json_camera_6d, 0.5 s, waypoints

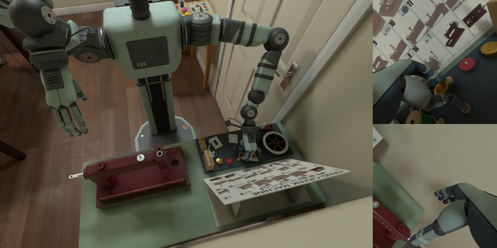R -246 -25 453, 0 53 85, 24 82 -51, 81, tips 13 -10 103, 18 89 104, 3 90 105, -11 90 102. L 258 140 878, -12 67 73, -25 -73 63, 23, tips 13 -21 104, 19 -55 105, 5 -59 105, -8 -34 51. Base. Camera 849, 0 -53 -85
{"right": {"position": [-0.246, -0.025, 0.453], "rotation": [0.971, -0.201, 0.126, 0.238, 0.824, -0.515], "gripper": 0.081, "thumb": [0.013, -0.010, 0.103], "index": [0.018, 0.089, 0.104], "middle": [0.003, 0.090, 0.105], "ring": [-0.011, 0.090, 0.102]}, "left": {"position": [0.258, 0.140, 0.878], "rotation": [-0.960, 0.105, -0.259, -0.250, -0.733, 0.632], "gripper": 0.023, "thumb": [0.013, -0.021, 0.104], "index": [0.019, -0.055, 0.105], "middle": [0.005, -0.059, 0.105], "ring": [-0.008, -0.034, 0.051]}, "base": [0.000, 0.000, 0.000]}

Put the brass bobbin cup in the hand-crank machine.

{"right": {"position": [-0.246, -0.025, 0.453], "rotation": [0.971, -0.202, 0.126, 0.238, 0.823, -0.515], "gripper": 0.081, "thumb": [0.013, -0.010, 0.103], "index": [0.018, 0.089, 0.104], "middle": [0.003, 0.090, 0.105], "ring": [-0.011, 0.090, 0.102]}, "left": {"position": [0.253, 0.119, 0.839], "rotation": [-0.960, 0.105, -0.259, -0.251, -0.734, 0.631], "gripper": 0.005, "thumb": [0.014, -0.031, 0.102], "index": [0.019, -0.051, 0.104], "middle": [0.005, -0.050, 0.103], "ring": [-0.008, -0.036, 0.047]}, "base": [0.000, 0.000, 0.000]}
